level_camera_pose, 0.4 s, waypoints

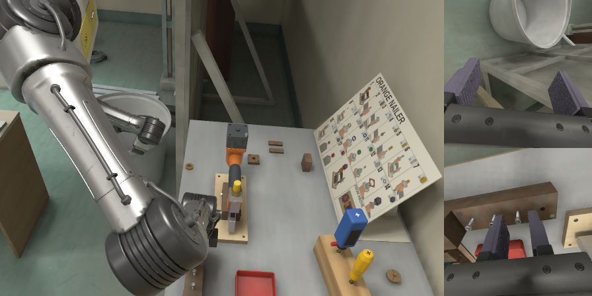R 0 815 498, 0 100 0, 3 0 100, 29. L -224 902 1014, -34 72 60, 26 -54 80, 94. Base. Camera 891, 5 67 74, 100 -8 0
R500704374500600500503500600029 L444725504466572560526446580094 B500500500

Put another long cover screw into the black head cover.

R500707374500600500503500600022
